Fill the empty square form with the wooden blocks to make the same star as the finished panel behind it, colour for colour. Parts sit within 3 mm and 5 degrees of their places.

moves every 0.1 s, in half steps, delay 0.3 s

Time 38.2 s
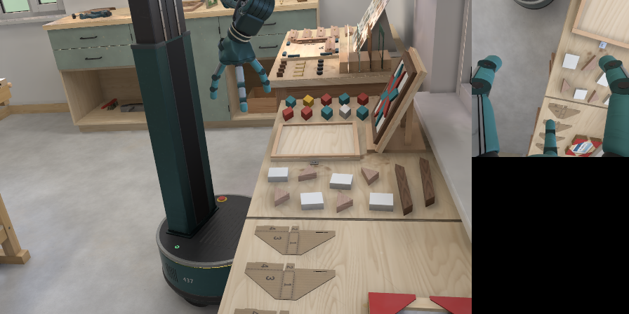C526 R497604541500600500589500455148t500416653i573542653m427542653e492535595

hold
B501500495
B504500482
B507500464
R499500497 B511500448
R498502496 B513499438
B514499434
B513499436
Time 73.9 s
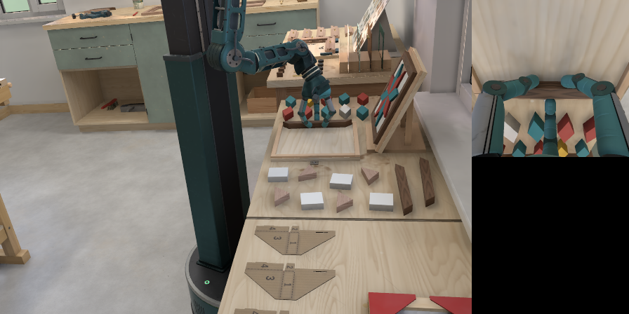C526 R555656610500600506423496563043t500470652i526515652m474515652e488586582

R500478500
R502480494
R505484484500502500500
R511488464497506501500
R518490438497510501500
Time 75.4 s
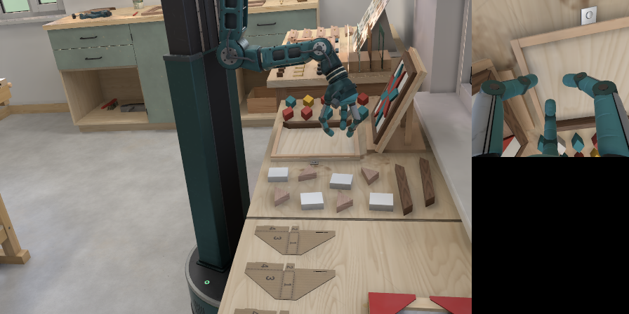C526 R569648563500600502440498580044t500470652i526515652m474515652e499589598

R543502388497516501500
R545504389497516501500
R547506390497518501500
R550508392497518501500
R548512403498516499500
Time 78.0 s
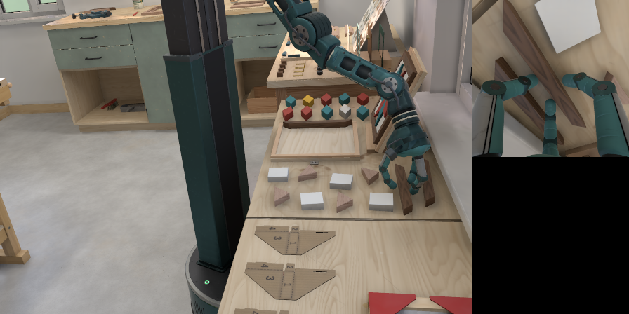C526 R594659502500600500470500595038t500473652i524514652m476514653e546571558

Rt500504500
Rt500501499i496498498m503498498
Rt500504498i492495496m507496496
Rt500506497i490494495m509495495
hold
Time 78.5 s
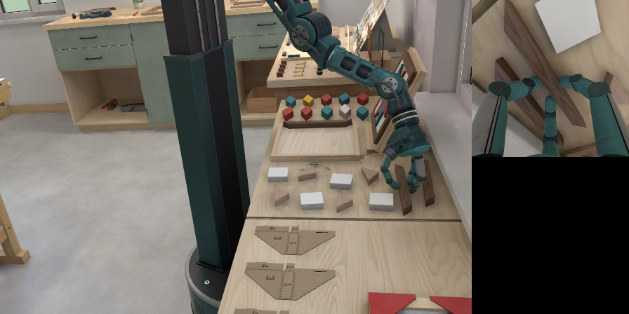C526 R594659502500600500470500595030t500477652i521512653m480511653e546571558

hold
Rt500503499m506497498
hold
hold
R500494500
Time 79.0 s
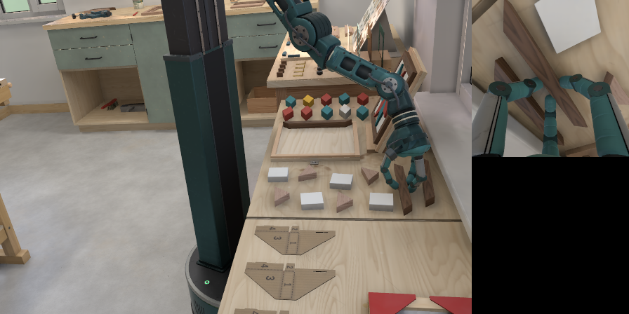C526 R594659502500600500470500595025t500479651i521512652m484510650e546571558

R500482500e500484500
R500466500e500466500
R500454500e497460501
R499454502e495462504
R499460502e500458500
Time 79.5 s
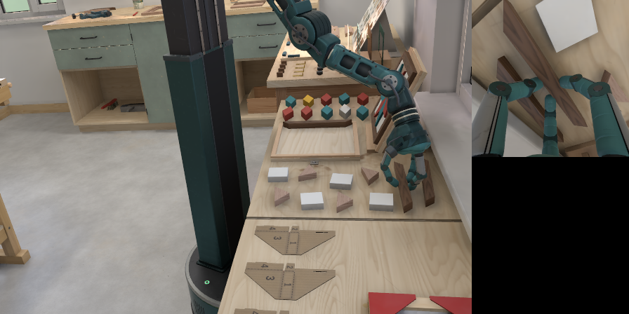C526 R594655501500600500470500595026t500479651i521512652m484510651e546568559

R500474500e505462496
hold
hold
hold
hold
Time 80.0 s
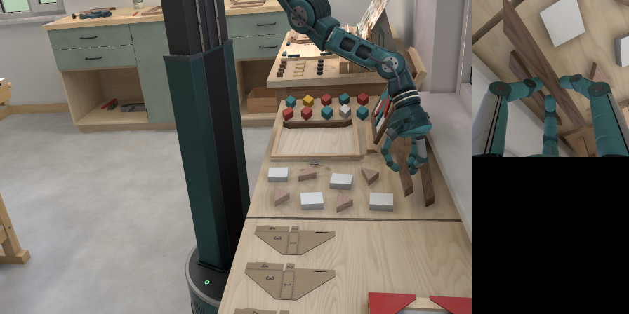C526 R594647502500600500470500595026t500479651i521512652m484509651e546558558

hold
R497494508500508500500
R495488516500518500500
R489486528500534500500
R485484542500550500500
R481484556502564497500
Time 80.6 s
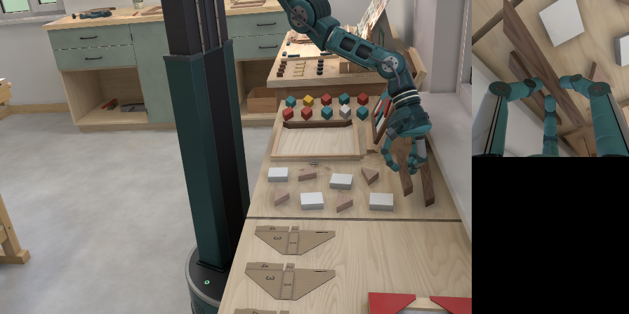C526 R593646503500600500474500596026t500479651i521512652m484509651e544561561

R478486564502574494500
R474490566504576491500
R476492568504578486500
R477494566505578484500
R475496565508576484500
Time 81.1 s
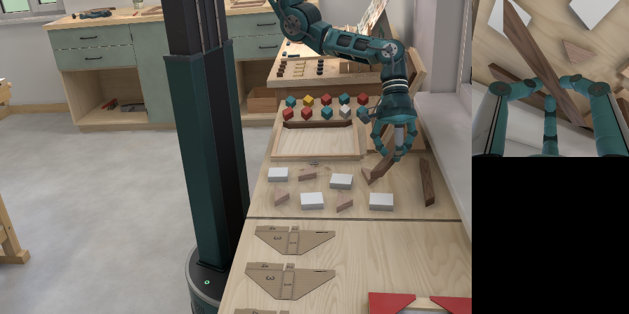C526 R589642517504600500529499596026t500479651i521512652m484509651e539568572

R476494563512574481500
R477492561513574480500
R478494560516574479500
R479496558518574479500
R479500555520574480500
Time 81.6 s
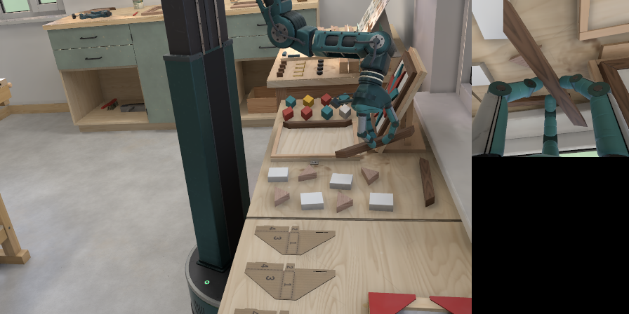C526 R583640534520598497584484552026t500479651i521512652m484509651e529573581

R479506555522574481500
R482510557524572485500
R484514559525572490500
R486516560527574496500
R488518563528574504500
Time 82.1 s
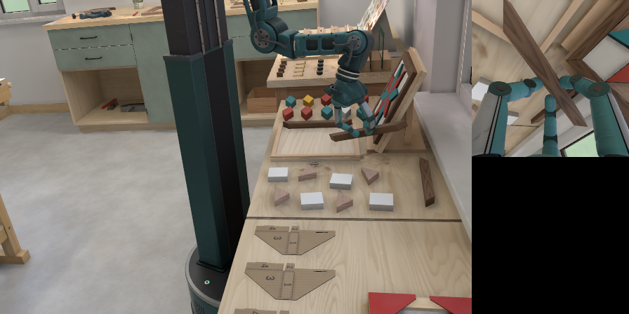C526 R577640550535593493592464483026t500479651i521512652m484509651e517576588

R492522571526572514500
R496524573525568523500
R499520568520556527500
R503512559516544527500
R504510543512530522500
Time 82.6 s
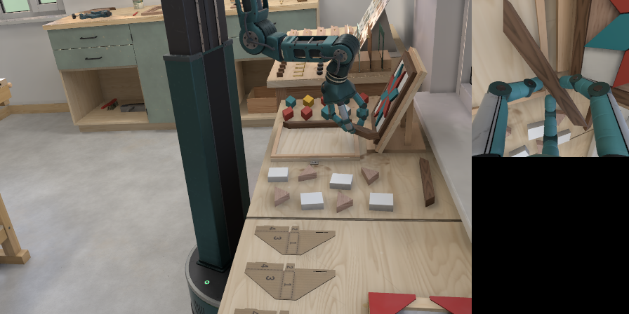C526 R574645568526596493558478422026t500479651i521512652m484509651e513577591

R502512527508518517500
R501506513503508509500
R500502504
R500500500501500498500
hold
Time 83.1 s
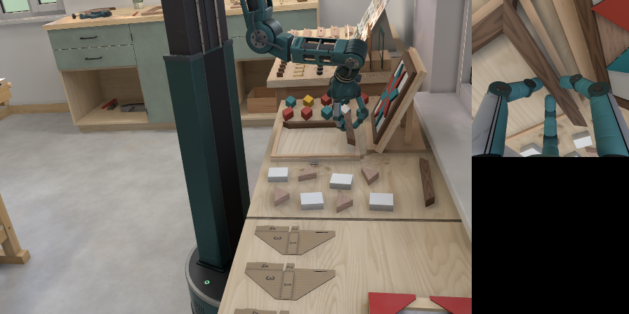C526 R574649581504600499533498406026t500479651i521512652m484509651e518576590

hold
R500502500500502500500
R500504500501504498500
R500506500501504498500
R500510500
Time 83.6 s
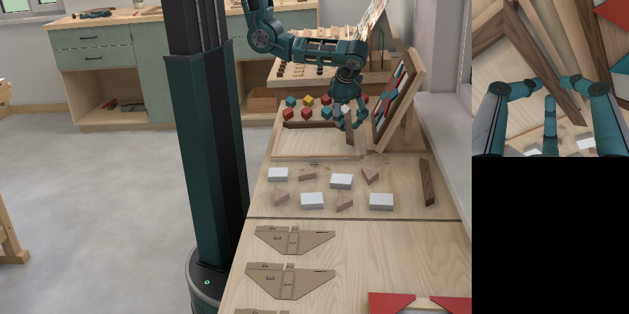C526 R574649581504600499533498405026t500479651i521512652m484509651e518576590

R500514500497500501500
R500516500494500501500
R502516501494500501500
R502512504
R503506509497502501500
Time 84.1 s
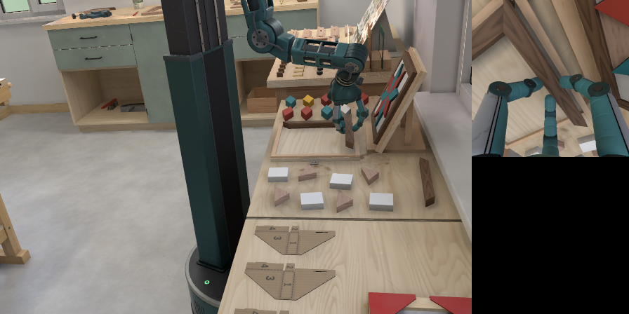C526 R574652581504600498531497405026t500479651i521512652m484509651e518576590

R504502512
R505506508503502499500
R502508501508500498500
R504506498508498498500
R504504498504496498500
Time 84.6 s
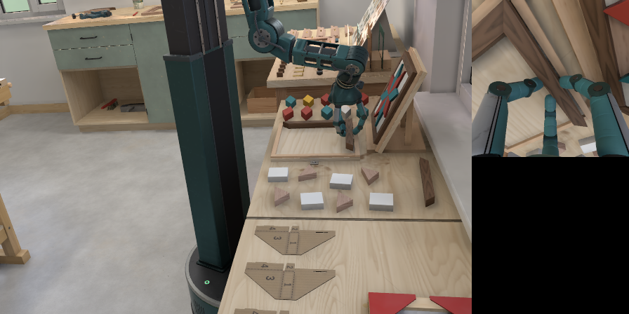C526 R574655583503600496529495405025t500480651i521512652m484509651e519576590

R503502499
hold
hold
Rt500502499i491495496m503498498
Rt500498500i496498498m499501500
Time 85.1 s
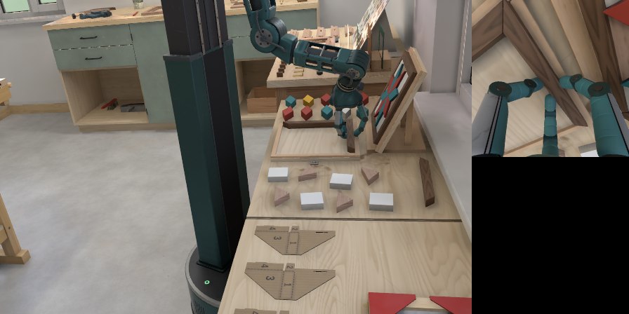C526 R575656582505600500531498405025t500480651i521512652m484509651e520576589

Rt500494501i501501499m494504501
Rt500493502i503502500m492504502
Rt500494502m493504502
hold
R498496499t500499500
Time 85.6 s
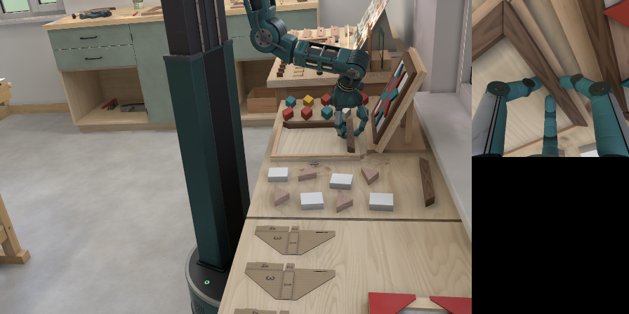C526 R575656582505600500531498405033t500475652i522513652m479512651e520576589

R498490499
R498484499m501500500
R500478500
R499482502
R500492500
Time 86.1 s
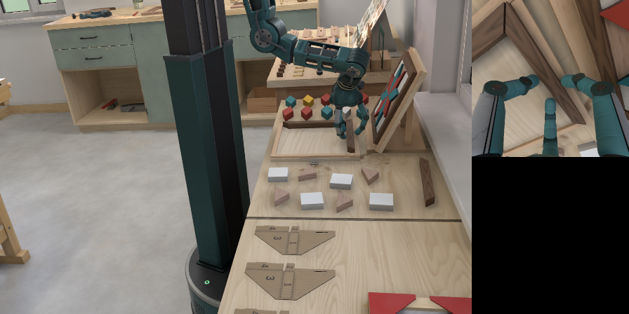C526 R575654582505600500531498405039t500472652i524514652m476514653e519576589

R500498500
hold
hold
R498494492501508503500t500495500i505503500m495503500
R499486480501518503500t500489500i510506500m490506500
R498482466502532501500t500484500i514508500m486508500
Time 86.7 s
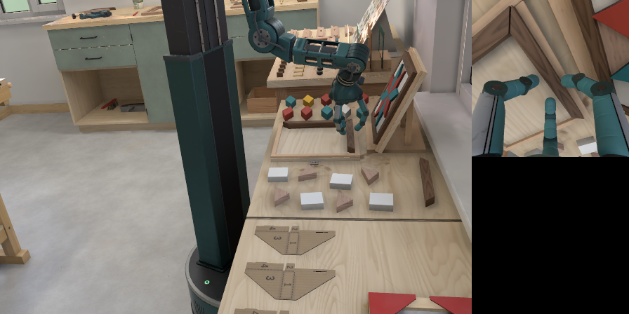C526 R575652582505600500531498405038t500472652i524514652m476514653e519576590

R496482450502544501500i512507500m488507500
R495480433502558501500t500493500
R497478422503568499500i503502500
R500480419501570498500
R502482416499570497500
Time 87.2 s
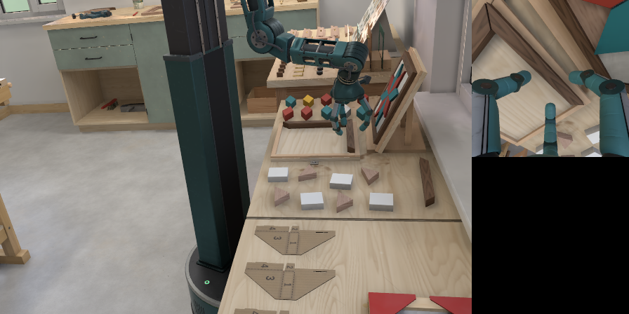C526 R574648573503600500503500400070t500456653i537522652m463521653e517576588

R502484416500572496500
R502484416503572495500
R502484416502570497500
R502484416503570499500
R502484416503570499500
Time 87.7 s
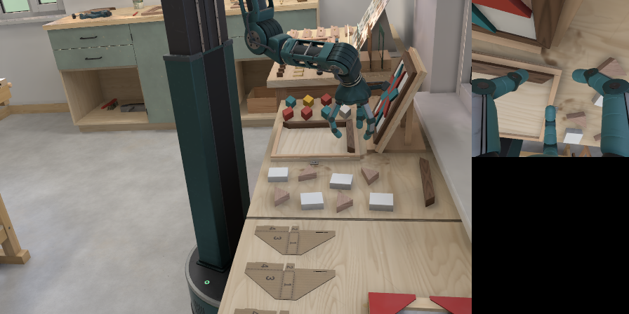C526 R574642550506600500439503421073t500455653i539523652m461523653e516576584

R502484416503570499500
R499484416503570502500
R498484418503572502500
R500486419502572504500
R501486417501570506500
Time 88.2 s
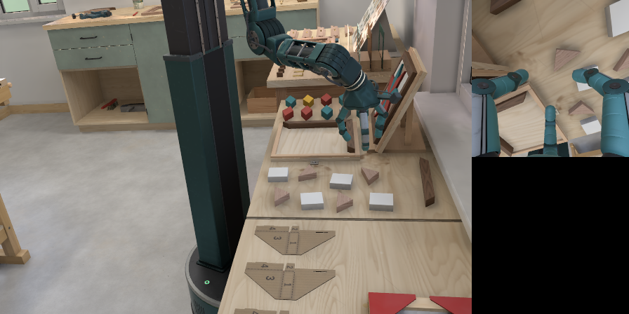C526 R575638527506600500403506476073t500455653i539523652m461523653e518574577

R503486417501570506500
R504488419502568504500
R507492431501560503500
R506496442500550504500
R505502458501536503500
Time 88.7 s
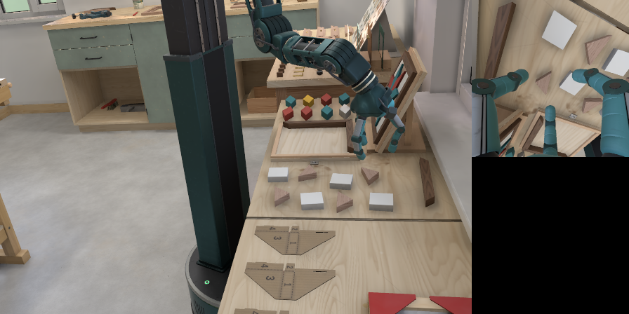C526 R574634504502600500409502542074t500455653i539523652m461523653e524570566

R506506473500524500500
R501504487
hold
R499500502499500502500
hold
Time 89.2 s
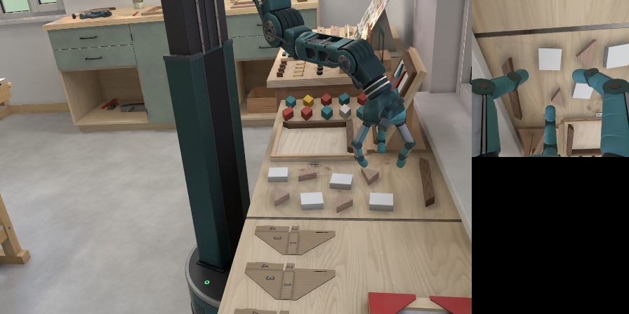C526 R576634491500600501430500572074t500455653i539523652m461523653e529566559

hold
R500502500
R500510500e500510500
R500524500e500526500
R500540500e500538500
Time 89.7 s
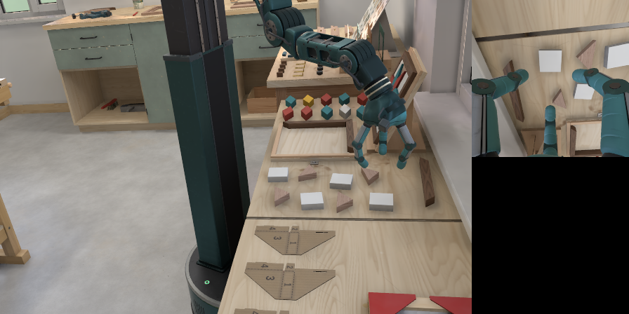C526 R576634491500600500431500572074t500455653i539523652m461523653e529566559

R500550500e500542500
R500552500e500542500
R500548500e500542500
R501540498e500542500
R500534500e499544502
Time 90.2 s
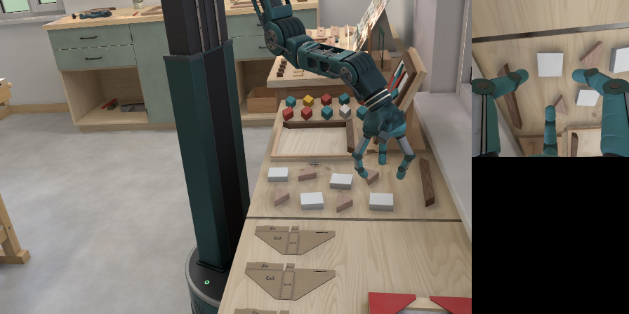C526 R576644491500600500430499572074t500455653i539523652m461523653e529576559

R500522500e498538503
Re498518503
hold
hold
hold
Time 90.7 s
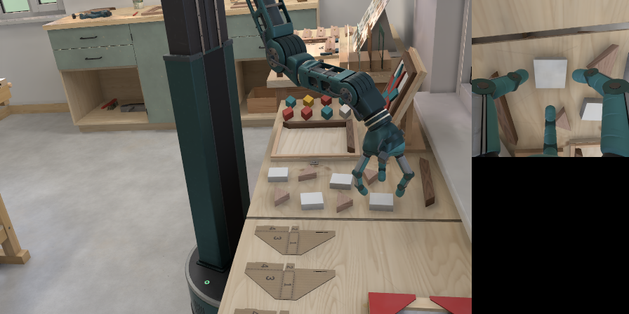C526 R576653491500600500430500572074t500455653i539523652m461523653e529585559

R500500500
R500506500
R500520500
R500530500
R500532500
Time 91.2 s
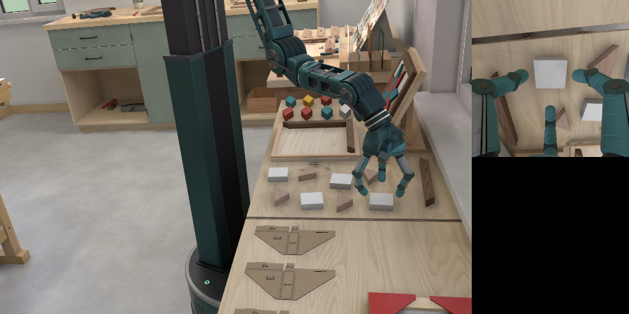C526 R576653491500600500430500572074t500455653i539523652m461523653e529585559

R500524500
R500512500
hold
hold
Rt500502500i498499500m502499500
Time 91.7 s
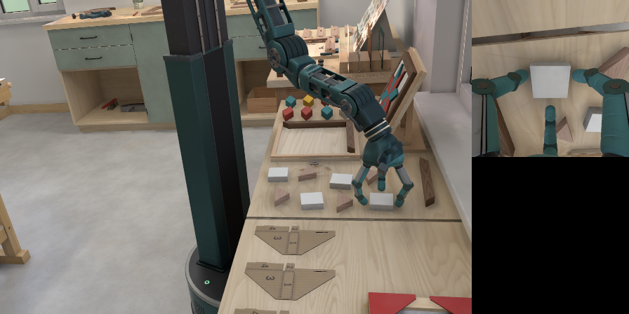C526 R576660491500600500430499572074t500455653i539523652m461523653e530584557

Rt500508500i493496500m507496500
Rt500502500i498499500m502499500
Rt500505499i493496499m507496499
Rt500504500i497498500m503498500
Rt500505500i496498500m504497500
Rt500501500i498499500m501499500
Rt500504498i493496498m505497498
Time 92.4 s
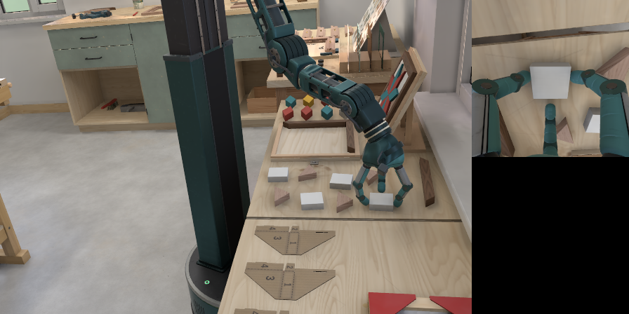C526 R576660491500600500430500572062t500460652i534520652m466519652e530584558

Rt500506498i490494497m507496498
R500490500
R500476500t500507499m505497499
R500466500
R500464500
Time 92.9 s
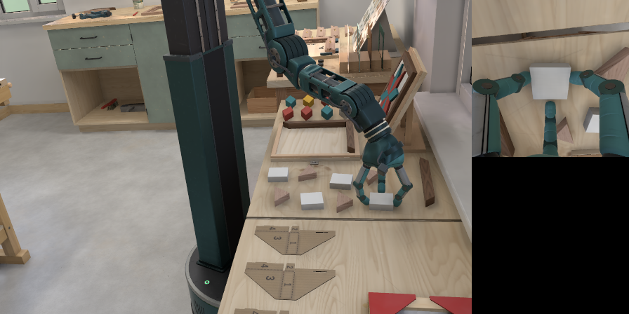C526 R576660491500600500430499572055t500461652i533519652m473516651e530584558

R499470509500496500500
R498478522500490500500
R496482547500478500500
R494480572500468500500
R491484596500456500500
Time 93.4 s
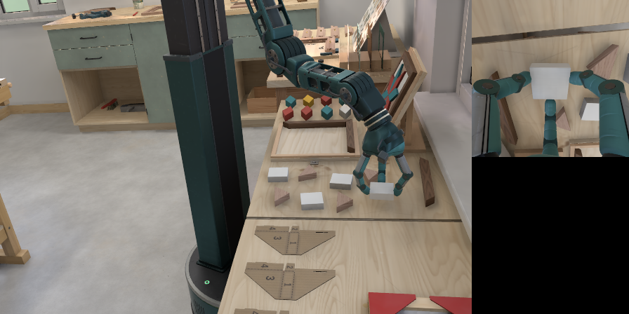C526 R575652492500600500429500570052t500461652i533519652m476514650e528586561

R489490614502448501500
R489494621502444501500
R489494621502444501500
R489496621502444501500
R489496621502444501500
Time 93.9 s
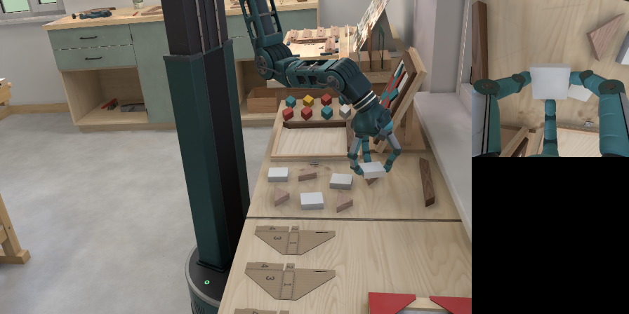C526 R573647516499600499408500539052t500461652i533519652m477514650e518594579

R488498623503442502500
R488500623503442502500
R489502621503444499500
R489504621503444499500
R491506622503444502500
